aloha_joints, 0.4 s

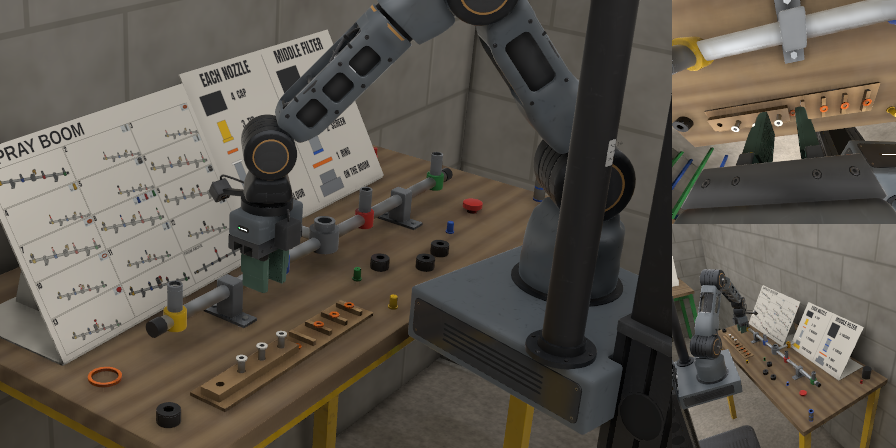R joints -56 28 109 0 42 43, 302 359 103, 0 0 -100, 22 -98 0, 29. Torso joints 531. Base. Camera -771 1222 798, 67 -62 -41, -66 -75 5
[-0.978, 0.489, 1.911, -0.002, 0.741, 0.755, 0.31, 0.531, 0.000, 0.000, 0.000]

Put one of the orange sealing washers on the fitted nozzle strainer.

[-0.942, 0.445, 2.202, -0.003, 0.500, 0.721, 0.31, 0.531, 0.000, 0.000, 0.000]
